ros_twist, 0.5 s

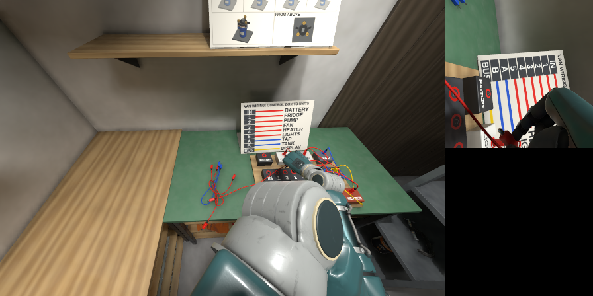R 78 -569 955, 6 -64 -77, 96 -17 21, 0, tips 16 36 124, 16 57 125, 7 45 63, -10 43 56, -22 42 51. Base. Head -54 49. Camera 94 -66 1521, 39 -53 -76, -80 -59 0

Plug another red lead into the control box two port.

twist: {linear: {x: -0.007, y: -0.012, z: -0.101}, angular: {x: -0.36, y: 0.26, z: 0.20}}
gripper: {position: 0.000}
thumb: {thumb_x: -0.004, thumb_y: -0.020, thumb_z: 0.012}
index: {index_x: -0.006, index_y: 0.020, index_z: 0.013}
middle: {middle_x: 0.000, middle_y: 0.000, middle_z: 0.000}
ring: {ring_x: 0.000, ring_y: 0.000, ring_z: 0.000}
little: {little_x: 0.000, little_y: 0.000, little_z: 0.000}
cmd_vel: {linear: {x: 0.000, y: 0.000}, angular: {z: 0.000}}
head: {pan: 0.00, tilt: 0.00}
